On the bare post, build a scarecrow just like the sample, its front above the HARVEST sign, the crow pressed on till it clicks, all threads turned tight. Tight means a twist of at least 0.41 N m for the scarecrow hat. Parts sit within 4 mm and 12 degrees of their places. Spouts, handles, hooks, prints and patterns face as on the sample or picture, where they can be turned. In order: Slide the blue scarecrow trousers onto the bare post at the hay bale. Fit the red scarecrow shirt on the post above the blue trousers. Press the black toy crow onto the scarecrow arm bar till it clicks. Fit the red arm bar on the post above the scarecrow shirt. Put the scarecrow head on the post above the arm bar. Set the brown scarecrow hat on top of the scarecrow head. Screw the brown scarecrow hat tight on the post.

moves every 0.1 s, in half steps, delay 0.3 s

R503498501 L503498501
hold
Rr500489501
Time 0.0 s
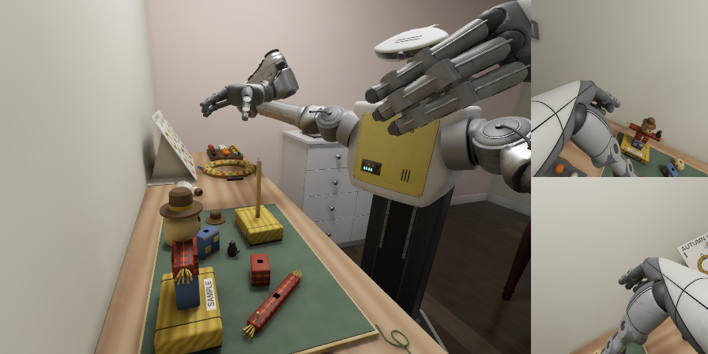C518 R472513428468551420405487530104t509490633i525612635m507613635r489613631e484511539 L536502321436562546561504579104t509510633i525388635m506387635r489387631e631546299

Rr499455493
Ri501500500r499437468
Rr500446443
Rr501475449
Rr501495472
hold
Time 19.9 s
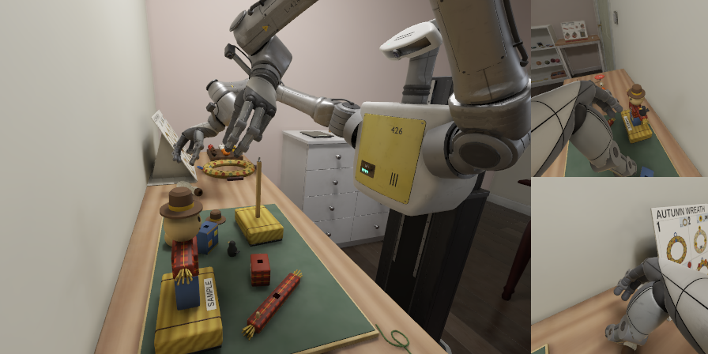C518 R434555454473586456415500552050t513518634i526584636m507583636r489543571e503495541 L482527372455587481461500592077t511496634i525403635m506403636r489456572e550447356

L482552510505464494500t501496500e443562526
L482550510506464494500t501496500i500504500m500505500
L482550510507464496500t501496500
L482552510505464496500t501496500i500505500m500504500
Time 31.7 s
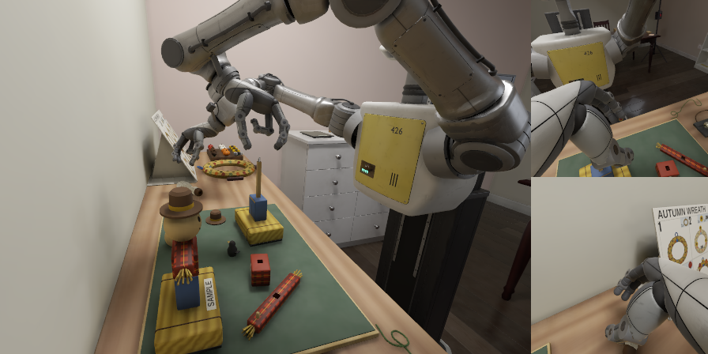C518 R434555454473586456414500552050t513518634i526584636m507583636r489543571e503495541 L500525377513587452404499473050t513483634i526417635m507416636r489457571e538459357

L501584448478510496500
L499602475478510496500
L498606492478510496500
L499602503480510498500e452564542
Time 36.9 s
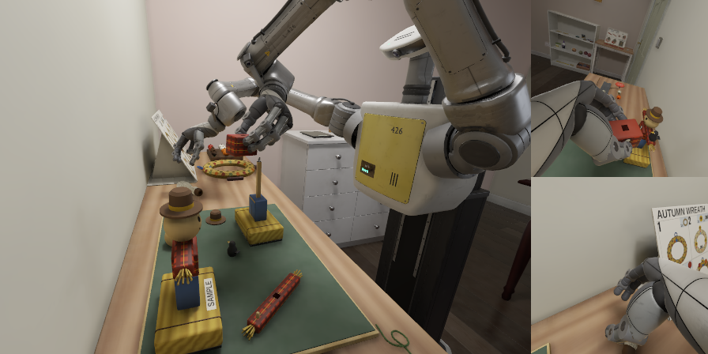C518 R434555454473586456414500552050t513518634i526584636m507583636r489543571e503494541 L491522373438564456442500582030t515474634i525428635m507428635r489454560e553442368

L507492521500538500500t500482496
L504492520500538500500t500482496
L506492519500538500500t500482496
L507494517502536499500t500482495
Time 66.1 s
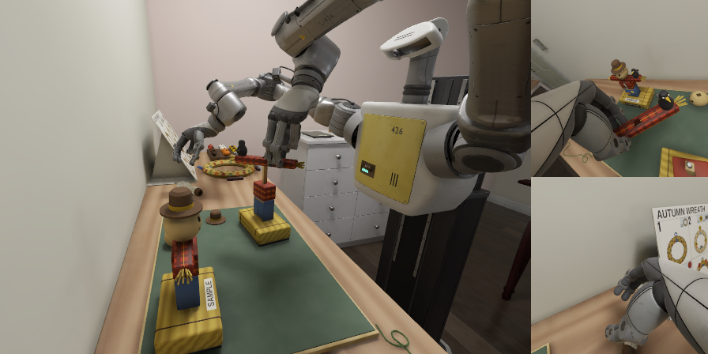C518 R434555454473586456415500552050t513518634i526584636m507583636r489543571e503494541 L507530377493600504547500588018t516466634i525432635m507432635r489454560e556460321

L498492526503536501500t500484495
L499500525501538502500t500484495e503508489
L499506525500538500500t500484495e500510487
L499512523502536499500t500484495e498516486
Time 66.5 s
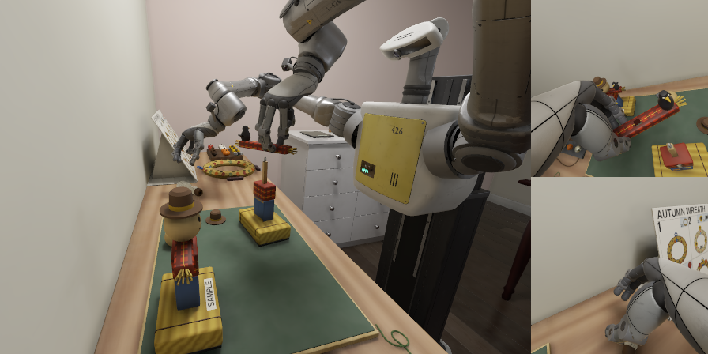C518 R434555454473586456414500552050t513518634i526584636m507583636r489543571e503494541 L505526383494600506569500572018t516466634i525432635m507432635r489454560e557460319

L500516519502530499500t500484495
L501518510503520501500t500484495
L501516504501510502500t500484495
L503510501t500484495
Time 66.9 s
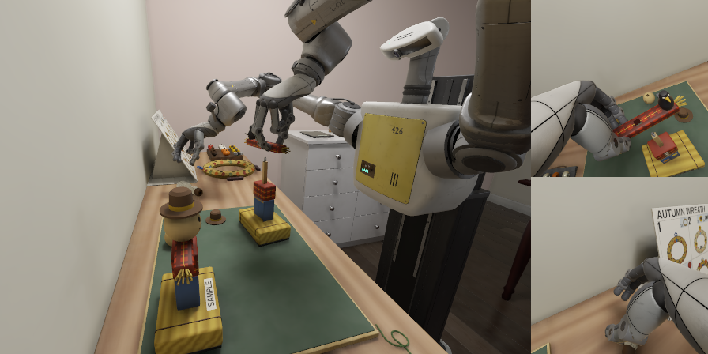C518 R434555454473586456415500552050t513518634i526584636m507583636r489543571e503494541 L504528389496600507586500551018t516466634i525432635m507432635r489454560e557462317

Lt500484495
Lt500484495
Lt500484495
L503498497502500499500t500484495
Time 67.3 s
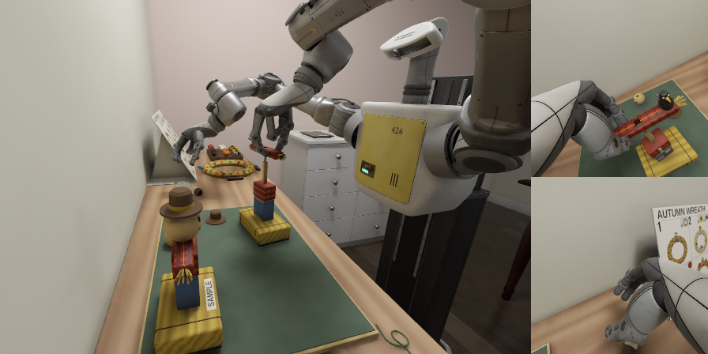C518 R434555454473586456415500552050t513518634i526584636m507583636r489543571e503494541 L504531390496600507590500544018t516466634i525432635m507432635r489454560e556464317

L504502499504500501500t499485495
L504506501508500504500t499485495
L504514501t499484495
L504522499503500501500t499484495
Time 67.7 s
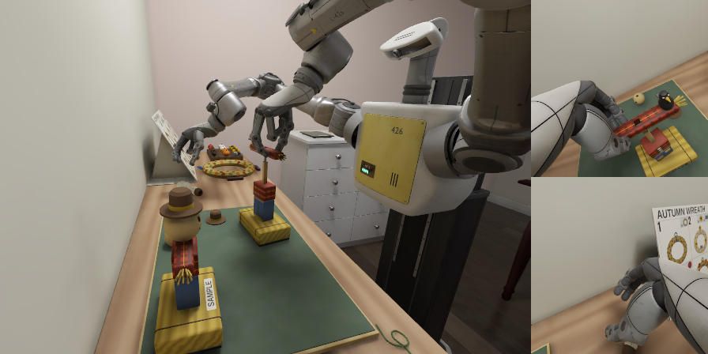C518 R434555454473586456415500552050t513518634i526584636m507583636r489543571e503494541 L504531390496600508590500545018t516466634i525432635m507432635r489454560e556464316

L504528499t499484495
L504530499t499484495
L504538499t499484495
L502546499t499484495
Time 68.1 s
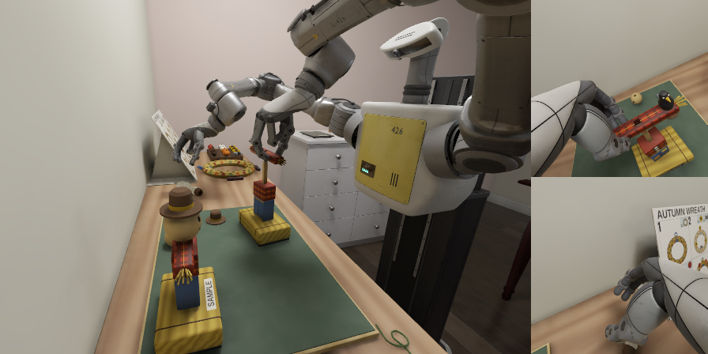C518 R434555454473586456414500552050t513518634i526584636m507583636r489543571e503494541 L504534391495599511590500545018t516467634i525432635m507432635r489454560e555466315

L502548499t499484495
L504542499t499484495
L503530497t499485495
L504518499t499485495
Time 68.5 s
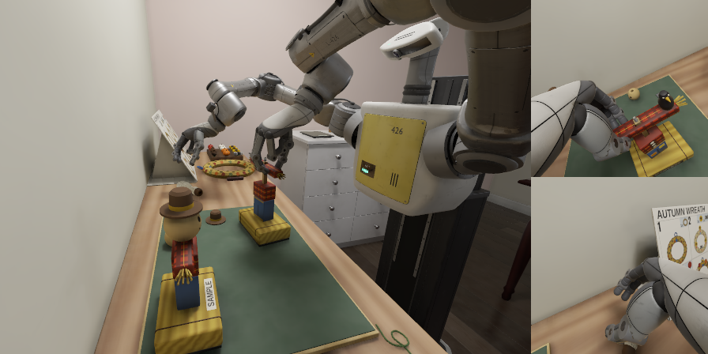C518 R434555454473586456415500552050t513518634i526584636m507583636r489543571e503494541 L504544391495599511590500544018t516467634i525432635m507432635r489454560e551471316

L504508499t499485495
Lt499484495
Lt499484496
Lt499484496
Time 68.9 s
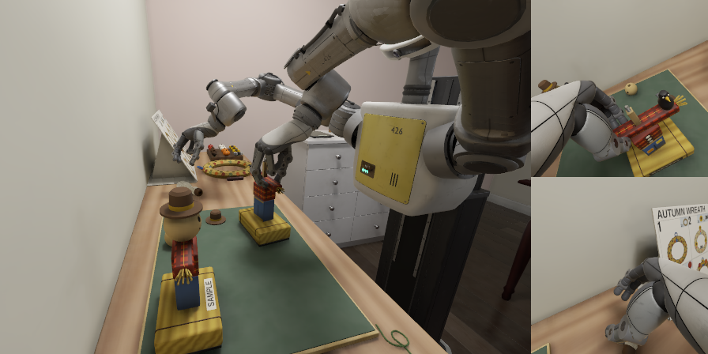C518 R434555454473586456415500552050t513518634i526584636m507583636r489543571e503494541 L504550391495599511590500545019t516467634i525432635m507432635r489454560e549473316

R503498497 Lt499488497i500506498m499505498
R505498490 Lt500496499i500502500m500502500
R507500481502500499500 Lt500500499i500499500m500499500
R510504464504498499500 Lt500501500
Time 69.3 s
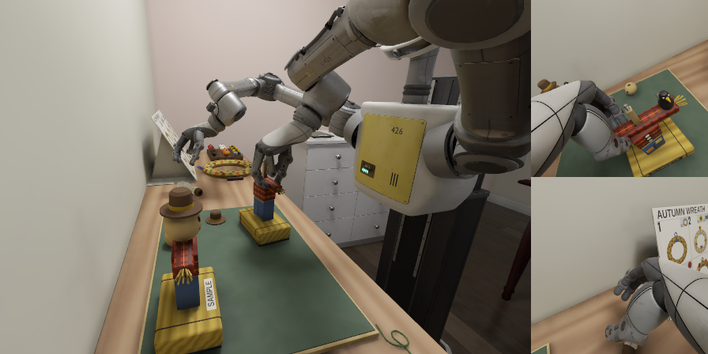C518 R434555454473586456415500552050t513518634i526584636m507583636r489543571e503494541 L505550391495599511590500545018t516467634i525432635m507432635r489454560e549473316

R514506443504496499500t500499500i500501500m500501500 Li500499500
R518510423503496497500t500498500i500502500m500502500 L503494497t500501500i500499500m500499500
R524512409505496496500 L505486494t500503500i500497500m500497500
R526514400508496498500e446502408 L509476489t499505500i500495500m500495500r500501503
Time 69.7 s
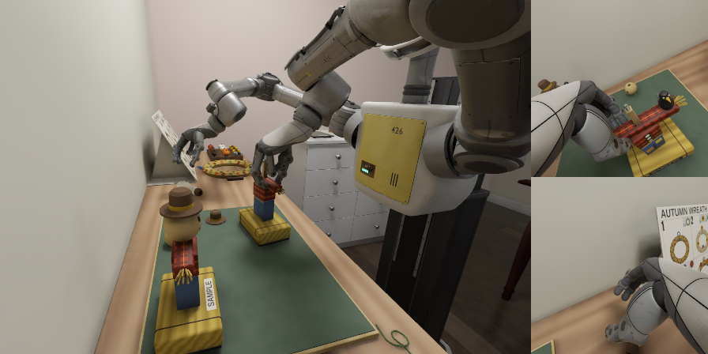C518 R435556448474586457414500551050t513518634i526584636m507583636r489543571e499495535 L505550391495599511590500545022t515468634i525430635m507430635r489454560e549473316

R528514393508496498500m500501500e449500395 L516470483r500501506
R527516391507496496500t500497500i500503500m500503500e454506393 L528468470r500501507
R527516391507496496500e461508388 L541472458r500501506
R528516393508494498500 L554474446r500501505
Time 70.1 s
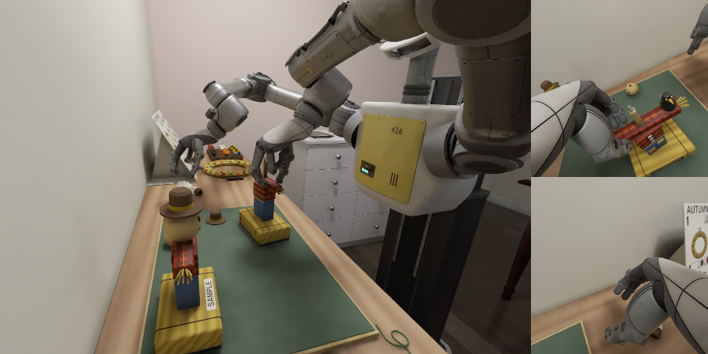C518 R440560429478589460413500548053t513516634i526585636m507585636r489543571e488495517 L505546389495599511590500545029t515472634i525427636m507427635r489454561e552471314

R528514393508494498500 L563478439r500501504e584496440
R526514396507496496500t499496500i500504500m500504500 L562484437e590502441
R525514404505496496500t499495500m500505500 L554490439r500501501e587512444
R519512421504496499500i500504500 L540496448
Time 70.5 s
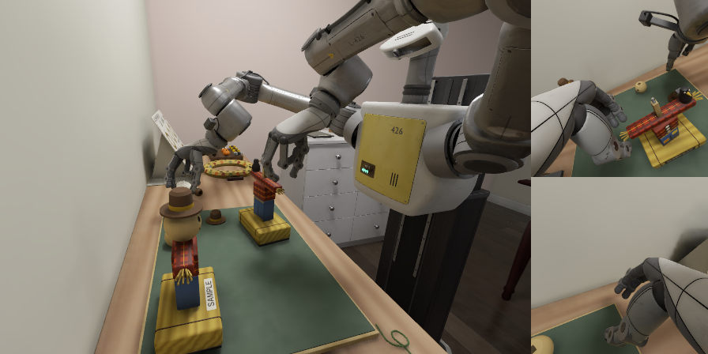C518 R446564406482592464411500545058t513514634i526588636m507588636r489543571e482496493 L515541380494599511590500544032t515474634i526425636m507425635r489456569e567469303

R515508439504496499500 L529500458
R511504461 L518502471
R507502477 L512500484
R504500492500500500500 L505500494
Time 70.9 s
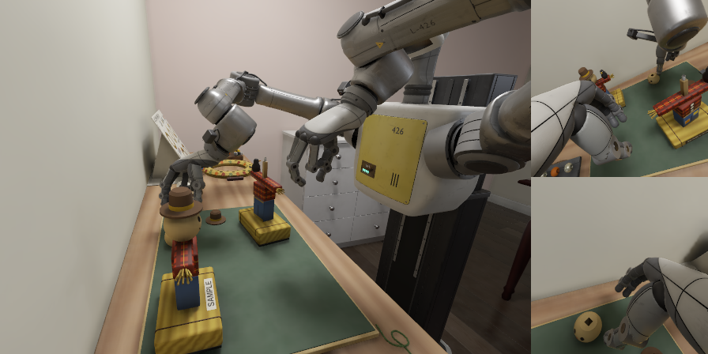C518 R451567387485594468410500543067t512509634i526592636m507593636r489543571e481499475 L525539367494599512590500544032t515474634i526425636m507425635r489457571e584472293

hold
hold
hold
R501498502 L503498503
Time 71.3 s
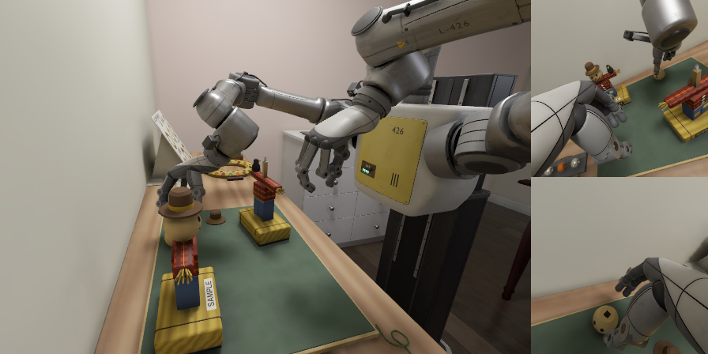C518 R452567382486594469409500542068t512509634i526593636m507593636r489543571e481499471 L527540363494599512590500544032t515474634i526425636m507425635r489457571e587474291

hold
L502496506
hold
hold
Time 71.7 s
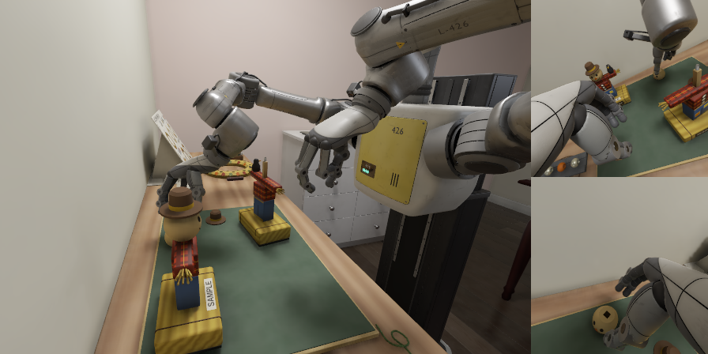C518 R452567382486594469409500542068t512509634i526593636m507593636r489543571e481499471 L527540363495599511590500545032t515474634i526425636m507425635r489457571e587474291

L501498504
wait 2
R500506500
R499516498
R497530497500498500500
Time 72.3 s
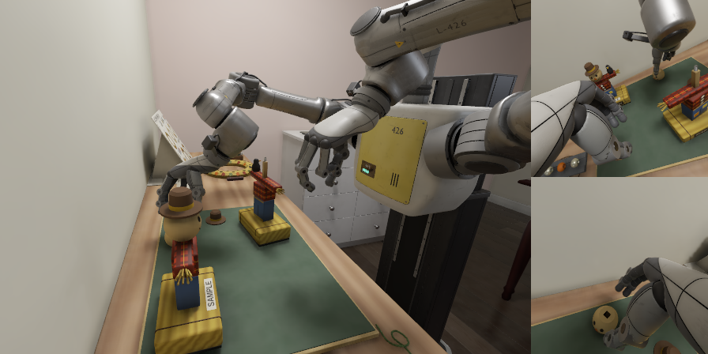C518 R452567382486594469409500542068t512509634i526593636m507593636r489543571e481499471 L527540364495599511590500545032t515474634i526425636m507425635r489457571e587473292

R496540495
R498542492
R498538492499500503500t500501500i500499500m500498500
R498526494t501504500i500496500m500495500
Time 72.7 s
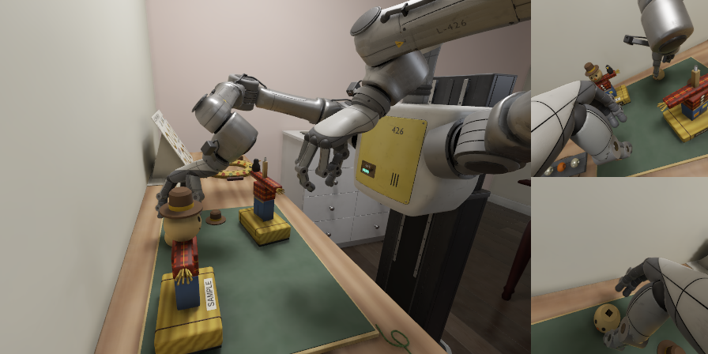C518 R451572381486594469409500542068t512509634i526593636m507593636r489543571e480503469 L527540364495599511590500545032t515474634i526425636m507425635r489457571e587473292

R499518498m500495500
Ri500495500m500495500
Rt501503500i500495500m500495500
Rt501503500i500495500m500495500
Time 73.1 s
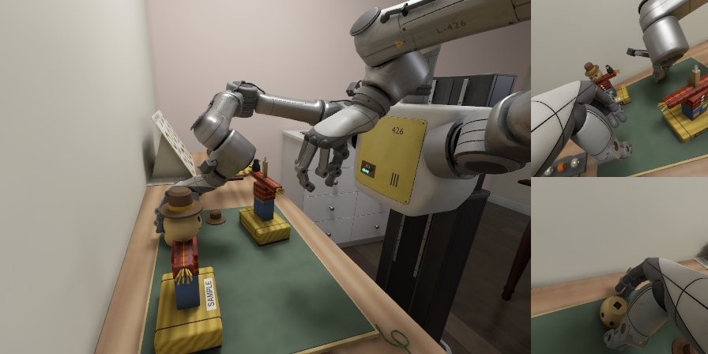C518 R450580380485594469409499542063t512511634i526591636m507590636r489543571e480507467 L527540364495599511590500545032t515474634i526425636m507425635r489457571e587473292

Rt501504500i500495500m500494500
Rt501504500i500495500m500494500
Rt501504500i500495500m500494500
Rt501504500i500494500m500494500
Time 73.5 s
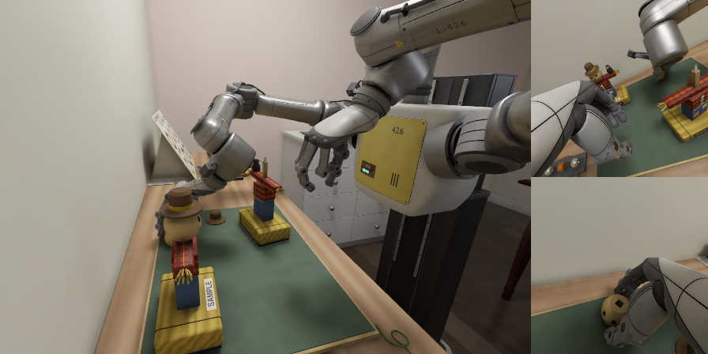C518 R450581380485594469409499542054t513515634i526585636m507584636r489543571e480507467 L527540364495599511590500545032t515474634i526425636m507425635r489457571e587473292

Rt500499500i500494500m500499500
R501498504i500494500
Rt501507499i500498499m500496498r500500499
R501500504t501516498i499497499m500493498r500500497
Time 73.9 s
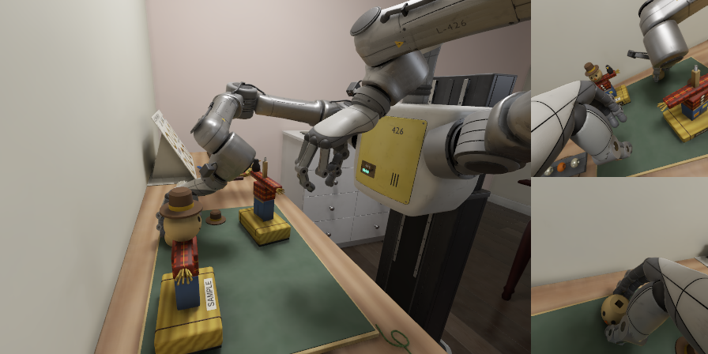C518 R450580380485594469409499542046t513517634i526579636m507579636r489543571e480507467 L527540364495599511590500545032t515474634i526425636m507425635r489457571e587473292

Rt502521497i499495499m499491498
Rt501518497i499493499r500500497
R501498502t501518497i499491498m499490497r500500497
R501494502t501517497m500490497r500500497
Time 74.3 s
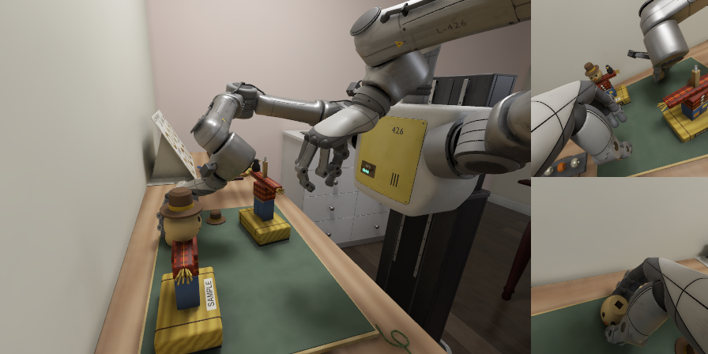C518 R450581380485594469409499542045t513517634i526578635m507578635r489544570e480507467 L527540364495599511590500545032t515474634i526425636m507425635r489457571e587473292

R501486504t501517497r500500497
R506472505500496500500t501517497r500501497
R513458509500490500500t501517497r500501497
R521448514500484500500t501518497r500501497
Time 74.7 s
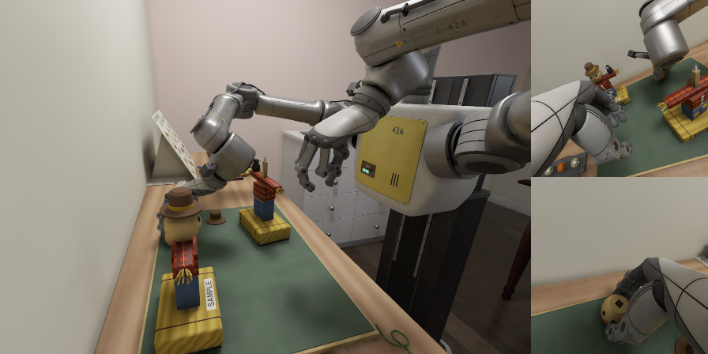C518 R450580380485594469409499542043t513518634i526577636m506577636r489544566e480507467 L527540364495599511590500545032t515474634i526425636m507425635r489457571e587473292

R532440522500476500500t501518497r500501497
R541440525499468498500t501518497
R546442528499464498500t501518497r500501499
R546442528500462500500t501518497r500501499
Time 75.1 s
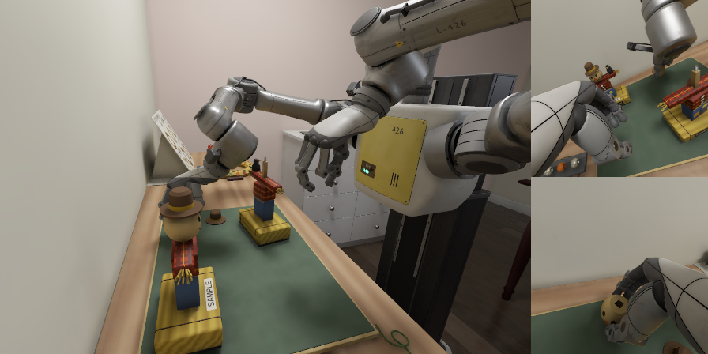C518 R453571382488594468406499533043t513518634i526577635m507577636r489545562e480500475 L527540364495599512590500545032t515474634i526425636m507425635r489457571e587473292

R545440524500462500500t501518497
R544436522499462498500t501518497
R544432520499462498500t501518497
R543430518500462500500t501518497
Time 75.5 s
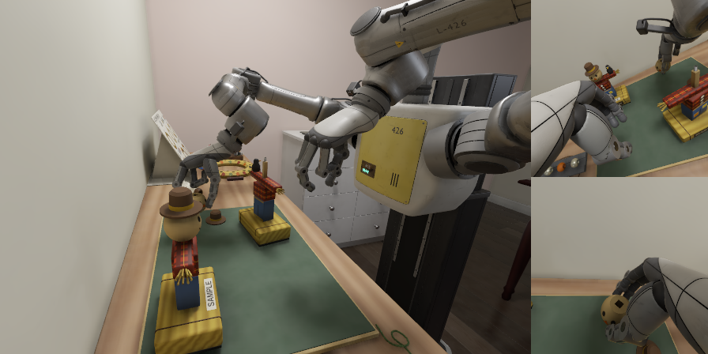C518 R463559387497594466400499507043t513518634i526577635m507577636r489546560e482492489 L527540364495599512590500545032t515474634i526425636m507425635r489457571e587473292

R543428516500462500500t501518497
R544428514499462498500t501518497
R546432513499462498500t501518497
R550438512499462498500t501518497
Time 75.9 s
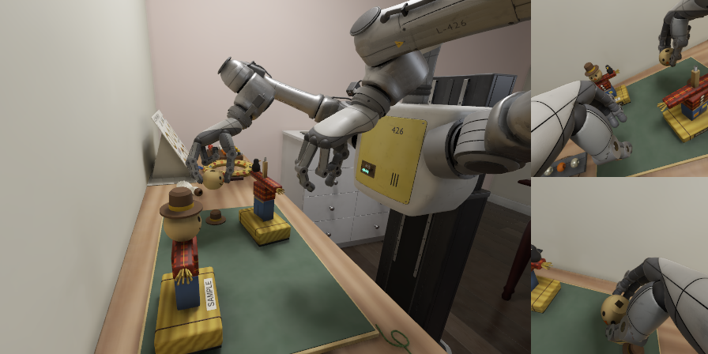C518 R471546391505594466401499483043t513518634i526577635m507577636r489546560e485488498 L527540364495599512590500545032t515474634i526425636m507425635r489457571e587473292

R554446513499462498500t500518497
R559456513499462498500t500518497
R565468513499462498500t500518497
R563482514499466498500t500518497e505506517
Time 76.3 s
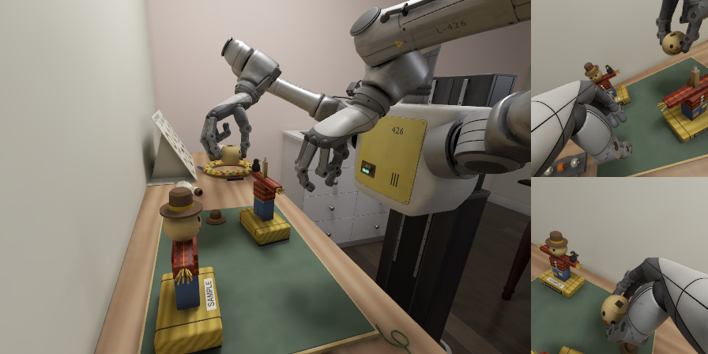C518 R483531394515594469411499454043t513518634i526577635m507577636r489546560e489485509 L527540364495599511590500545032t515474634i526425636m507425635r489457571e587473292

R554498511499472498500t500518497
R540508507499480498500t500518497
R522514504499490498500t500518497
R509514501502496499500t500518497
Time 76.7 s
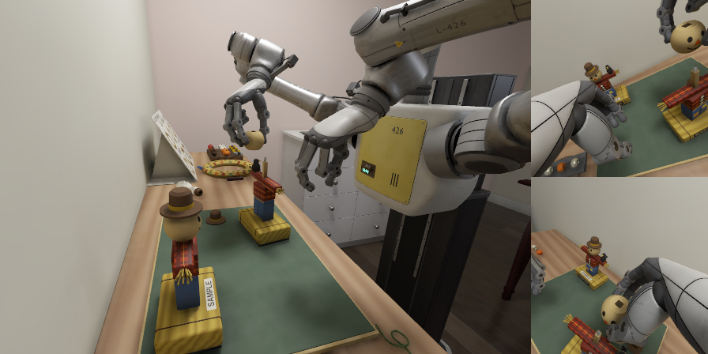C518 R495526397522594474425499434043t513518634i526577635m507577636r489546560e490485513 L527540364495599511590500545032t515474634i526425636m507425635r489457571e587473292

Rt500518497
Rt500518497
Rt500518497
Rt500518497
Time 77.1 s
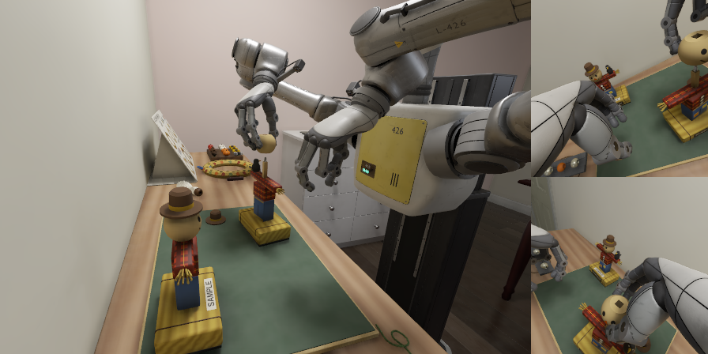C518 R500528398525594476431500427043t513518634i526577635m507577636r489546560e490487514 L527540364495599511590500545032t515474634i526425636m507425635r489457571e587473292

R503502501498498501500t500518497
R504508501t500518497
R504514501499498503500t500518497
R504522501t500518497
R503530501t500517497
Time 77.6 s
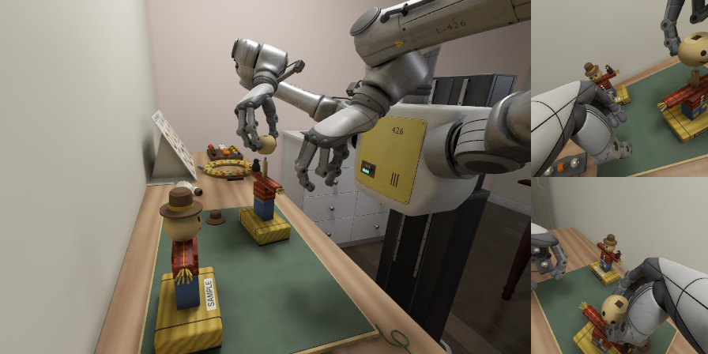C518 R500529397525594476432499427043t513518634i526577635m507577636r489546560e490488514 L527540364495599511590500545032t515474634i526425636m507425635r489457571e587473292

R503532501t500517497
R501536502t500518497
R503540501t500518497
R503538501t500518497
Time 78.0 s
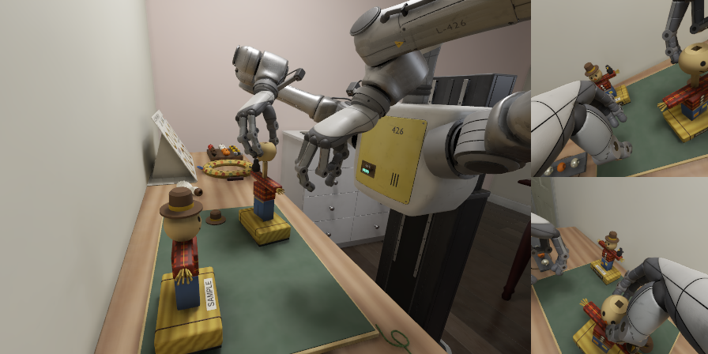C518 R500534397524594476432499426043t513518634i526577635m507577636r489546560e489490514 L527540364495599511590500545032t515474634i526425636m507425635r489457571e587473292

R503526501t500518497
R503514501t500518497
R503504501t500518497
Rt499518497
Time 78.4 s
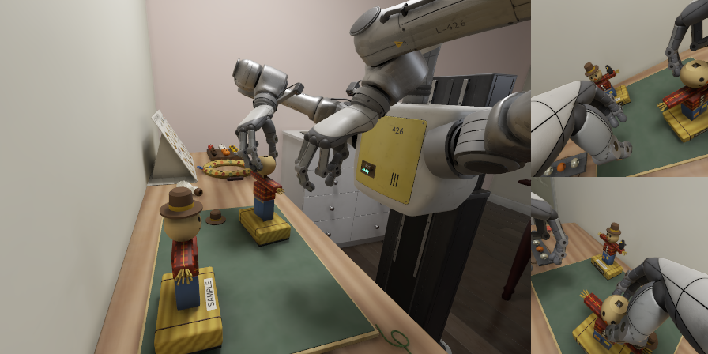C518 R500543397524594476432499426043t513518634i526577635m507577636r489546560e487494514 L527540364495599511590500545032t515474634i526425636m507425635r489457571e587473292

Rt499518497
Rt499518497
Rt500509499i500496499m500495499 L503498497
Rt500501500i500500501m500499500 L504496492
Rt500499500i500501500m500501500 L509492481
L512488465
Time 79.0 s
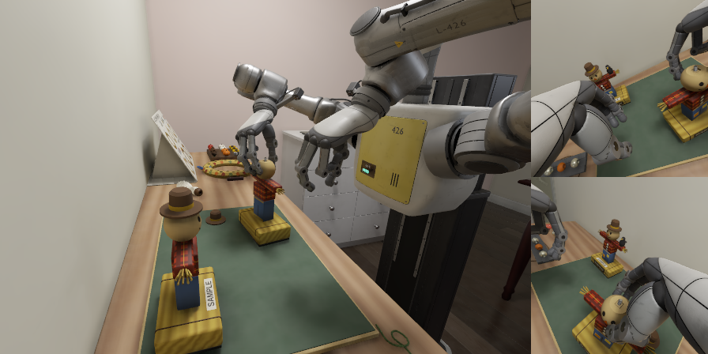C518 R500544398524594476432498426043t513518634i526577635m507577635r489546560e487494514 L527540364495599511590500545032t515474634i526425636m507425635r489457571e587473291

R501496502t500499500i500501500m500501500 L517486447
R499488503t500499500i500501500m500501500 L520488431
R494478506t499495500i500505500m500505500r500500501e506490506 L526494421
R489470512t499493500i500510500m500510500r500498505 L530502420
